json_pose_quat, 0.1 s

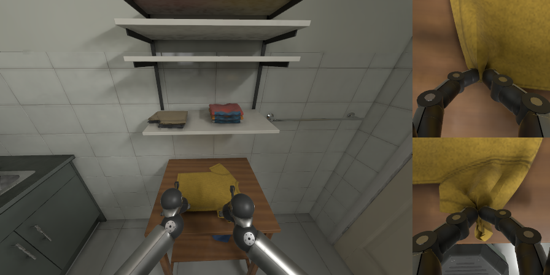R 525 -132 836, 45 1 -89, 2 -100 0, 0, tips 0 -13 146, 23 89 140, 0 5 148, -23 89 140. L 580 98 820, 46 0 -89, 0 -100 1, 0, tips 0 10 146, 23 -90 139, 0 -8 147, -23 -90 139. Base. Head -3 29. Camera 145 -5 1452, 88 -5 -48, -5 -100 0
{"right": {"position": [0.525, -0.132, 0.836], "rotation": [0.002, -0.973, -0.011, -0.231], "gripper": 0.000, "thumb": [0.000, -0.013, 0.146], "index": [0.023, 0.089, 0.140], "middle": [0.000, 0.005, 0.148], "ring": [-0.023, 0.089, 0.140]}, "left": {"position": [0.580, 0.098, 0.820], "rotation": [0.003, 0.971, 0.002, 0.238], "gripper": 0.000, "thumb": [0.000, 0.010, 0.146], "index": [0.023, -0.090, 0.139], "middle": [0.000, -0.008, 0.147], "ring": [-0.023, -0.090, 0.139]}, "base": [0.000, 0.000, 0.000], "head": [-0.052, 0.498]}

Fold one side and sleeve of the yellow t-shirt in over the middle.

{"right": {"position": [0.536, -0.132, 0.851], "rotation": [0.003, -0.973, -0.011, -0.231], "thumb": [0.000, 0.005, 0.138], "index": [0.023, 0.088, 0.140], "middle": [0.000, -0.019, 0.135], "ring": [-0.023, 0.088, 0.140]}, "left": {"position": [0.586, 0.099, 0.828], "thumb": [0.000, -0.009, 0.137], "index": [0.023, -0.084, 0.143], "middle": [0.000, 0.017, 0.134], "ring": [-0.023, -0.083, 0.143]}}
